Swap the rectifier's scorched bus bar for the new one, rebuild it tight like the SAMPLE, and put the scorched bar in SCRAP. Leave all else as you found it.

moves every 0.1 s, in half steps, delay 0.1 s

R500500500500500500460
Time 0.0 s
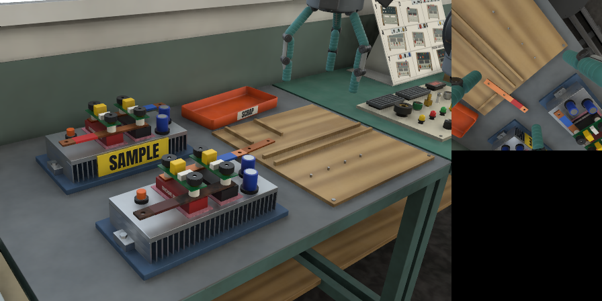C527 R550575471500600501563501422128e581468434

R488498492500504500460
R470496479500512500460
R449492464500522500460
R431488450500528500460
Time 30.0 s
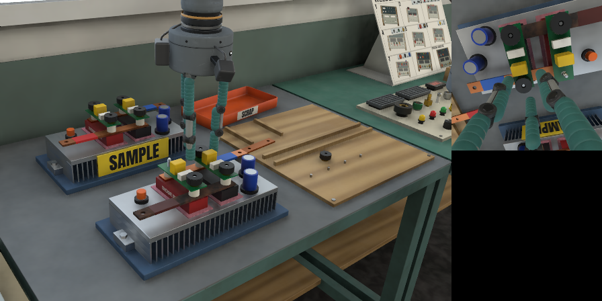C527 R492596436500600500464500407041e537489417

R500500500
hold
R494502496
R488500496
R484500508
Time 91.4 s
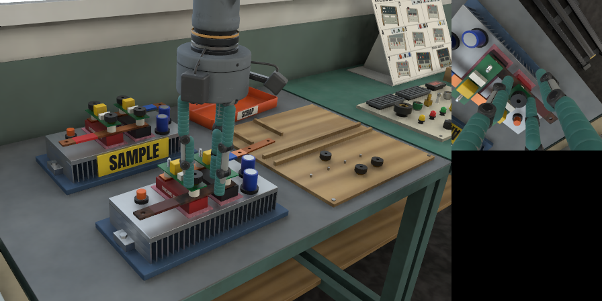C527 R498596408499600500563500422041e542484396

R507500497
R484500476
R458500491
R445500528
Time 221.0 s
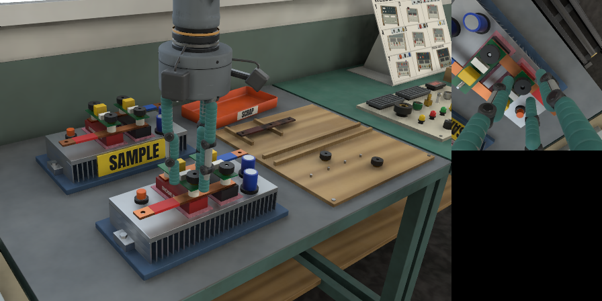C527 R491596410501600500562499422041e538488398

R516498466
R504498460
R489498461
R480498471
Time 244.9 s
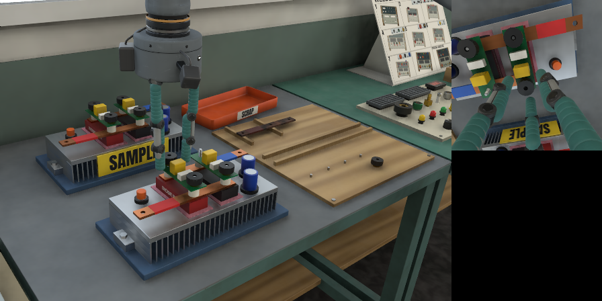C527 R480595426500600500463500407041e531498408

R501502519
R497502529
R489502537
R493500543
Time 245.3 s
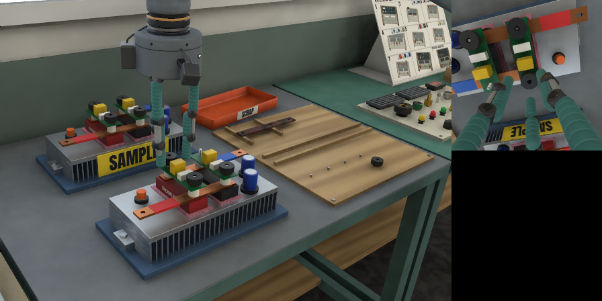C527 R480595430500600500463500407042e531498410

R512500547500500500500
R510500535
R487500510
R474500474
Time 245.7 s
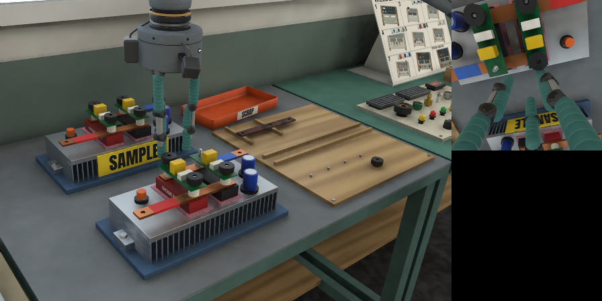C527 R480595437500600499463499407041e531500416

R501504444
R527500444
R532496477
R514498509
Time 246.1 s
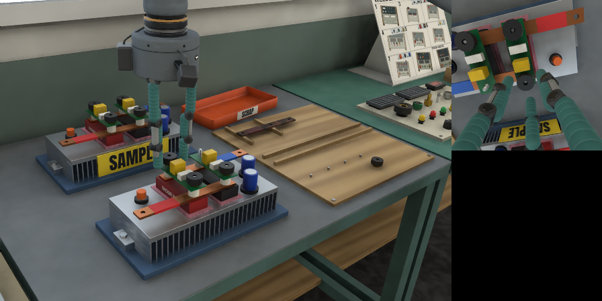C527 R480595427500600500464500407041e530499410

R490502523
R479502530
R489502537
R505500539
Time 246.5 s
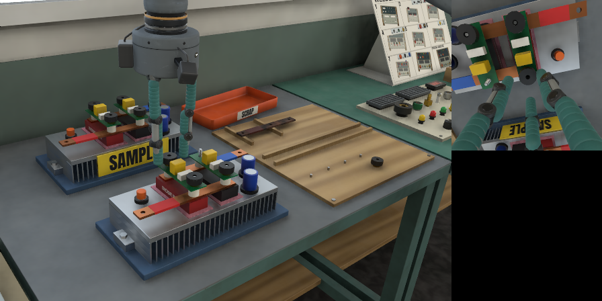C527 R479595431500600500464500407042e530499412

R518500536
R511500523
R481500501
R472500472
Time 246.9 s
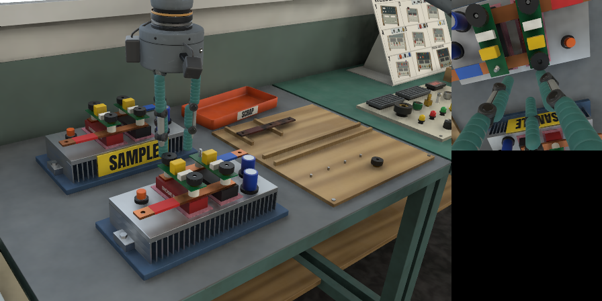C527 R480595437500600500463500407041e531500416

R500504444
R526500447
R532496477
R514498509
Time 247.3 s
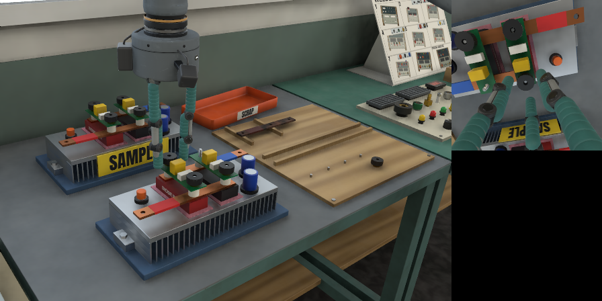C527 R480595428500600500464500407041e530499410

R490502523
R481502529
R489502537
R505500539
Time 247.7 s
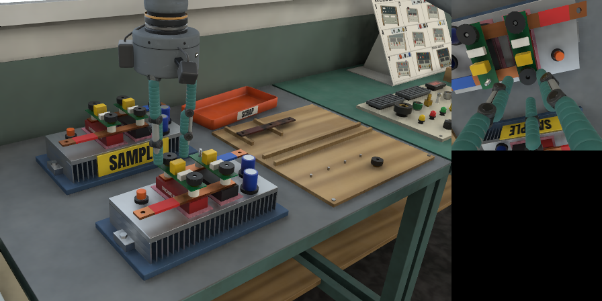C527 R479595431500600499464499407042e530499412

R519500538
R511500523
R480500499
R469500471
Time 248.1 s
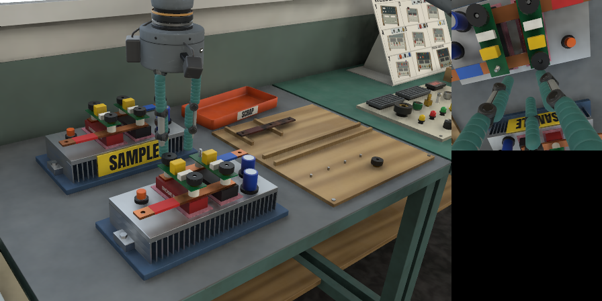C527 R480595437500600499463499407041e531500416

R500504446
R528500446
R532496477
R514498509
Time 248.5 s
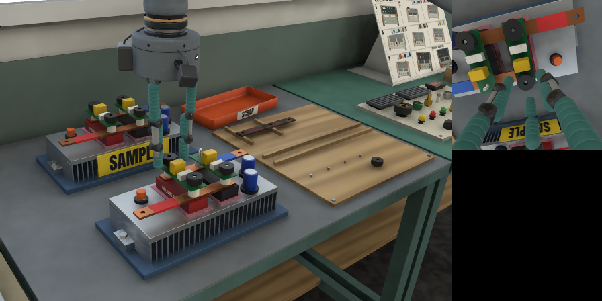C527 R480595427500600500464500407041e530499410

R490502523
R481502529
R489502537
R505502539
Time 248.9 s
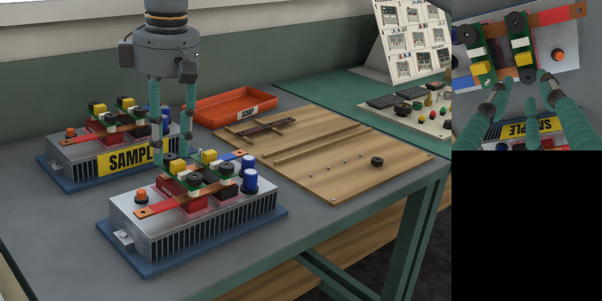C527 R479595431500600499464500407042e530499412

R519500538
R511500522
R478500500
R472500472
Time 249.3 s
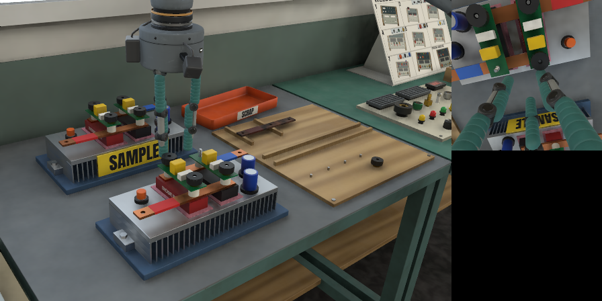C527 R480595437500600499463499407041e531500416

R502504445
R528500446
R532496477
R513498510
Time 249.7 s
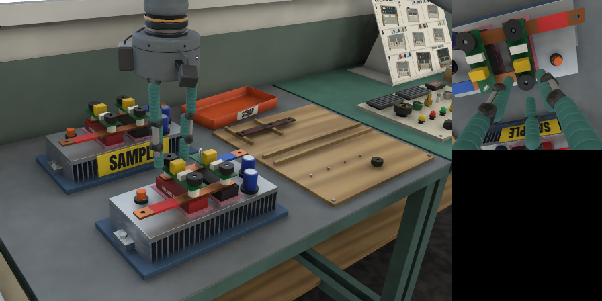C527 R481595428500600500464500407041e530499410

R487502522
R481502529
R491502536
R505502539
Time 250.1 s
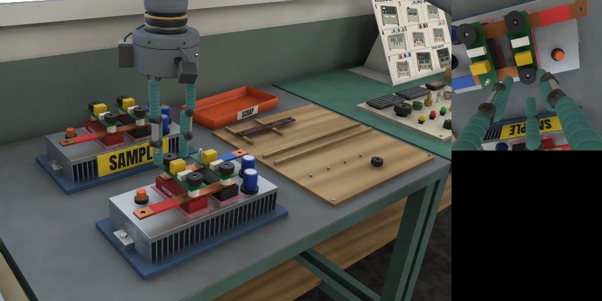C527 R479595431500600499464500407042e530499412

R519500538
R511500522
R480500499
R472500472
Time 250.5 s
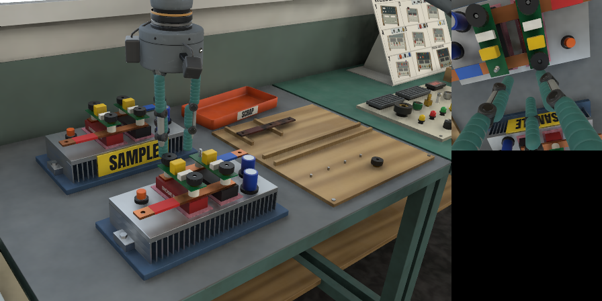C527 R480595437500600499463499407041e531500416

R502504445
R522500442
R518496469
R505498496
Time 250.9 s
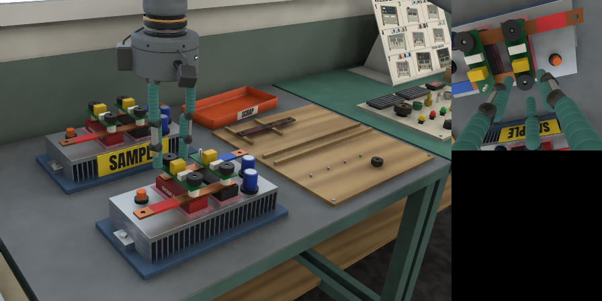C527 R480595427500600500464500407041e530499410

hold
hold
R510498503
R514500509
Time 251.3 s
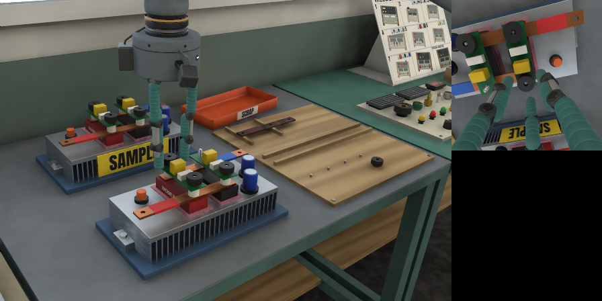C527 R480595427500600500464500407041e531498409

R501500519
R483500522
R484500534
R496500540
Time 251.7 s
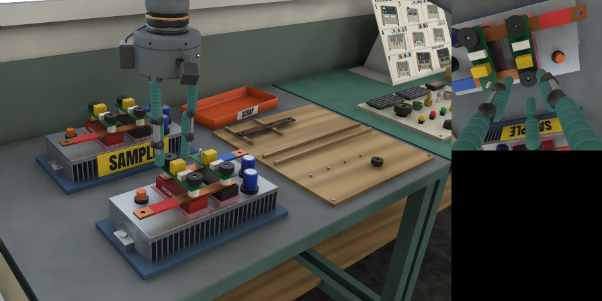C527 R479595430500600499464500407041e530499411

R511500539
R518500529
R497500510
R470500488
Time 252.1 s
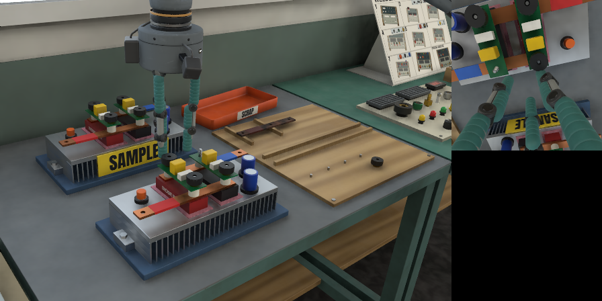C527 R481595437500600499463500407041e531500416

R484502459
R518502441
R533496459
R526496494
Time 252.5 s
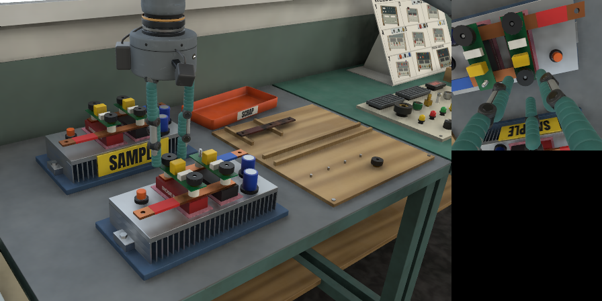C527 R480596428500600500464500407041e530499411

R501502519500500500500
R482504524
R484502534
R496502540
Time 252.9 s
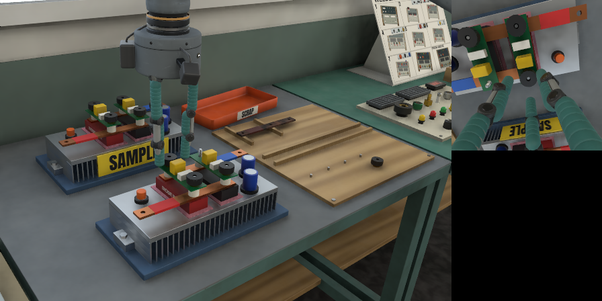C527 R479595430500600500464500407042e531498411

R511502539
R519500531
R495500510
R470500488
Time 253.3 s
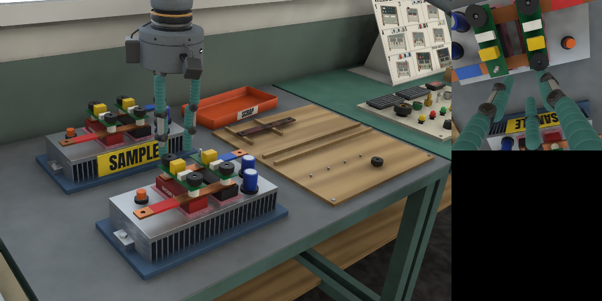C527 R481595437500600500463500407041e531499416

R483502457
R517502440
R533496459
R526496494
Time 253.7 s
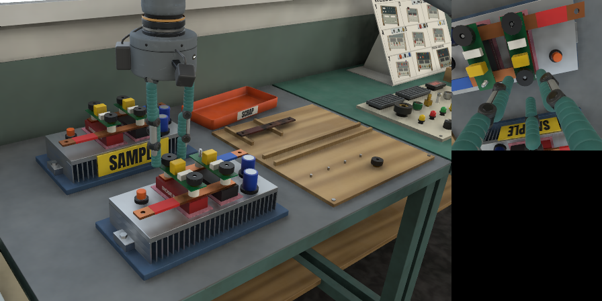C527 R480596428500600500464500407041e530499411

R499500520
R482504524
R484502534
R496502538
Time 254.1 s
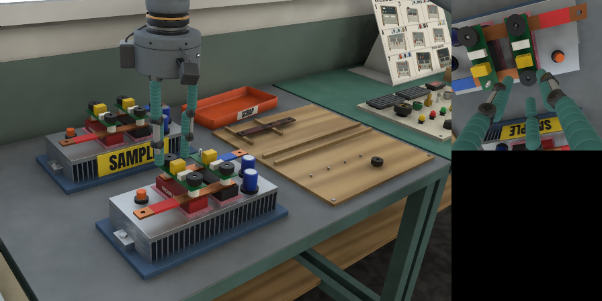C527 R479595430500600500464500407042e531498411

R511500539
R519500531
R497500510
R467500487
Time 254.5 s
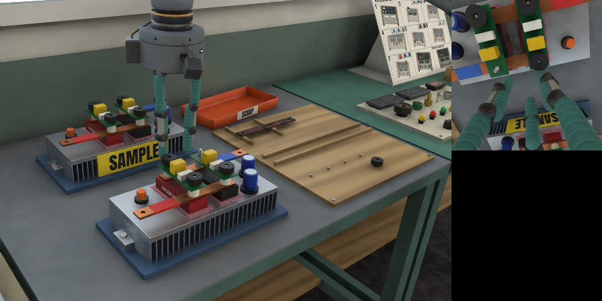C527 R481595437500600500463500407041e531499416

R484502459
R518502441e513480452
R533496459
R525496492
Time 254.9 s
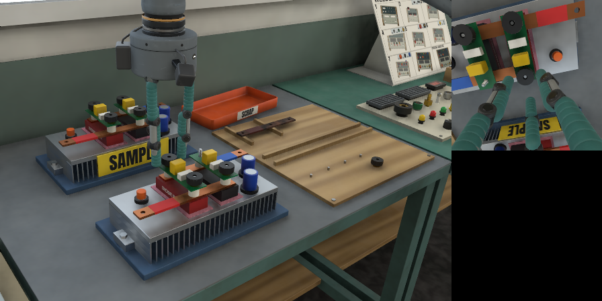C527 R480596428500600500464500407041e530500411

R501502519
R482504526
R485502534
R496502538
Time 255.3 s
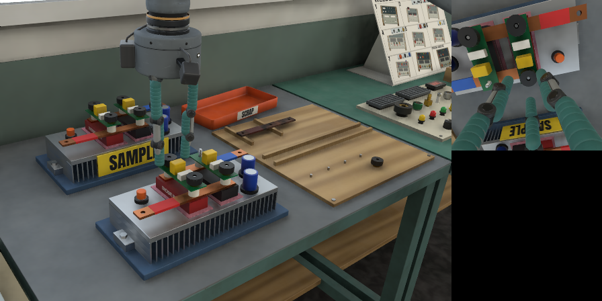C527 R479595430500600500464500407042e531499411

R511500539
R520500533
R499500513
R472500489
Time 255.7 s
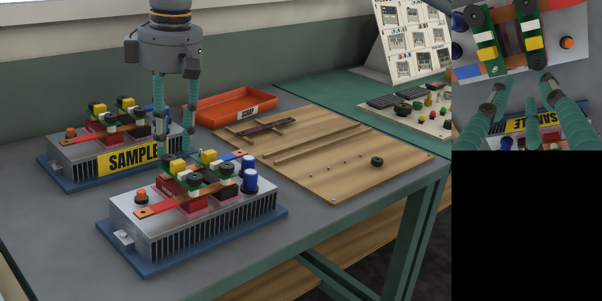C527 R480595437500600500463500407041e531500415

R484502459
R517504440
R531498460
R526496494
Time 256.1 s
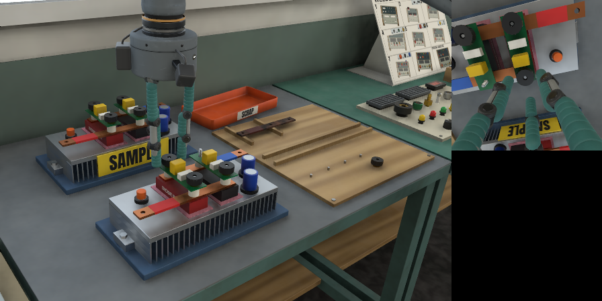C527 R480596428500600500464500407041e530500410

R501500519
R482502524
R484502534
R496502540
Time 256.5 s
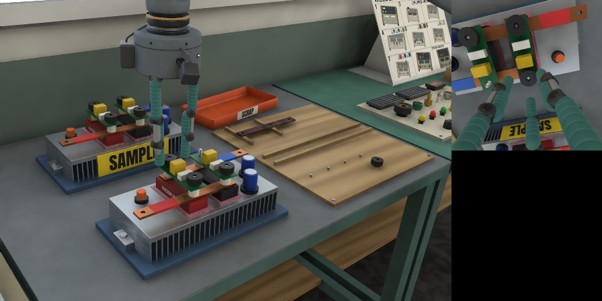C527 R479595430500600500464500407041e531499411

R511500539
R520500533
R498500512
R470500490
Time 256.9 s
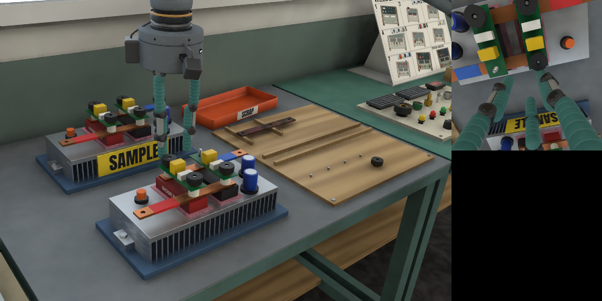C527 R481595437500600500463500407041e531500415

R484502459
R514502438
R524496452
hold
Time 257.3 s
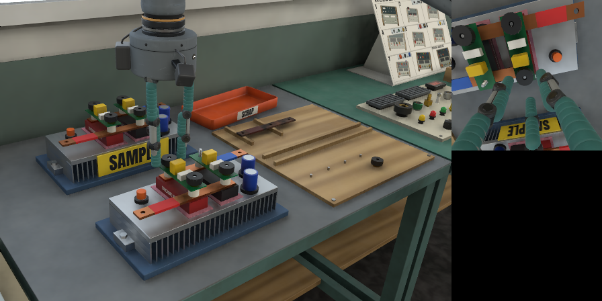C527 R479596428500600500464500407041e530500410

hold
hold
hold
hold
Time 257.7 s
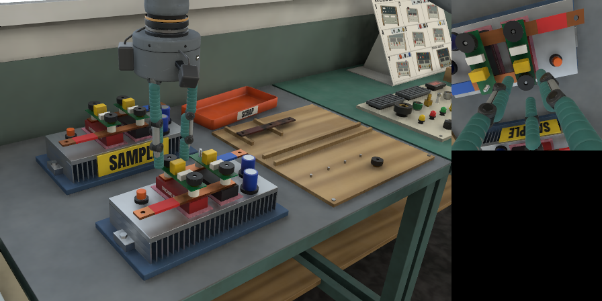C527 R480596428500600500464500407041e531498409

R502500499
R500500500
hold
hold
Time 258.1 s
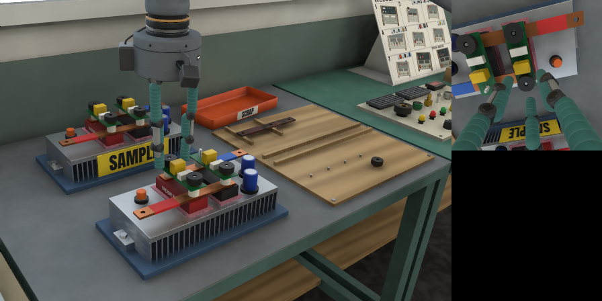C527 R480595427500600500464500407041e531498409

R509500505
R513500512
R503500514
R491500514
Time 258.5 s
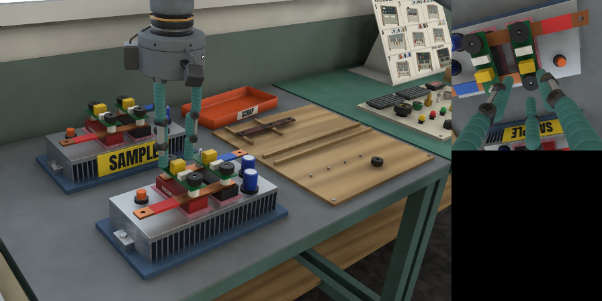C527 R482595428500600500464500407041e532497409

R485500523
R489500528
R500500532
R504500533
